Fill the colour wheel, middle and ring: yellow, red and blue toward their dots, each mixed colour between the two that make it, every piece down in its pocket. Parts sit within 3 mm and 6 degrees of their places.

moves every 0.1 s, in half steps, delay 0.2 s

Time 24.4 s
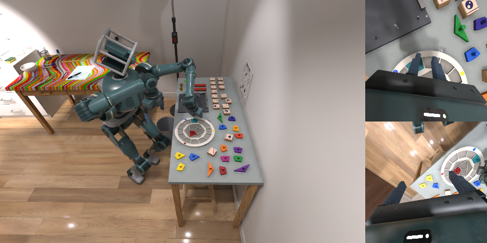C544 R455674442500600500553500585110e390632407 L525728499527590533576501436029e504661554

L593500513471494522500
L591502515473494520500
L585506514474496518500
L564514509480498515500
L535522505489498508500
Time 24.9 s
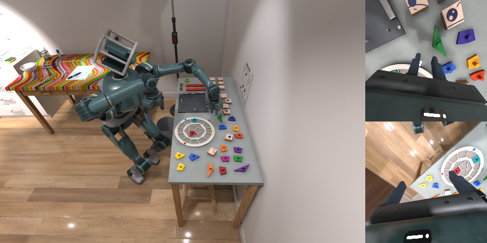C544 R455673442500600500553500585110e390632407 L550729503505600508580501440029e505669560

L514520502
L504510499498500500500
hold
hold
L498514502
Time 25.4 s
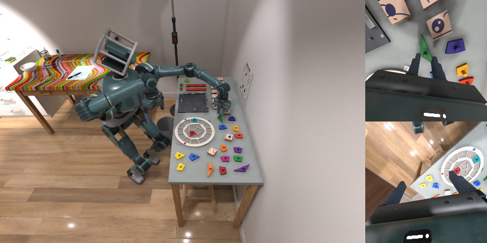C544 R455673442500600500553500585110e390632407 L557733504499600500580500440029e506672557

L496526503500500500494
L498530502
L500524502
L500514500
hold
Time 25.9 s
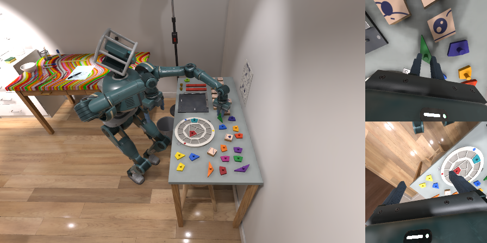C544 R455673442500600500553500585110e390632407 L557738504499600500580500440023e506675558

hold
L500500500500500500478
hold
hold
hold
